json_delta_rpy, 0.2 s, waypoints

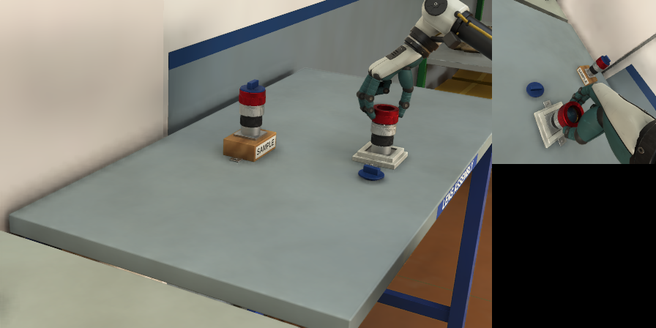R 539 -421 105, 0 0 -100, 79 61 0, 46, tips 15 17 124, 24 78 125, 6 77 125, -10 40 63, -21 40 57. Base. Camera 53 1069 575, 44 -82 -36, -87 -49 4

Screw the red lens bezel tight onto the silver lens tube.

{"arm": {"position": {"x": 0.4, "y": 0.7, "z": -1.9}, "rotation": {"roll": 0.0, "pitch": -0.1, "yaw": -25.6}, "grip": 0.34, "thumb": {"thumb_x": 5.1, "thumb_y": 44.0, "thumb_z": -15.9}, "index": {"index_x": -2.9, "index_y": -23.8, "index_z": -5.5}, "middle": {"middle_x": -0.1, "middle_y": -22.9, "middle_z": -7.8}, "ring": {"ring_x": 0.0, "ring_y": 0.0, "ring_z": -2.2}, "little": {"little_x": 1.1, "little_y": 1.0, "little_z": -2.1}}, "base": {"forward": -0.2, "left": 0.3, "turn_left": -0.1}}
